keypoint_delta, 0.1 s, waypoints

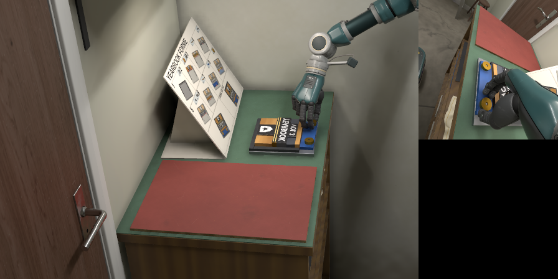R 209 1059 1772, 0 100 -1, -54 0 -84, 29, tips 15 25 124, 24 69 125, 6 69 125, -10 40 66, -21 39 60. Base. Camera 1096, -5 52 85, 100 9 0

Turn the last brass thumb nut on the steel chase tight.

R500501502495499493503500506t500503500i500496500m500497500r500500500l500500500 B501500500
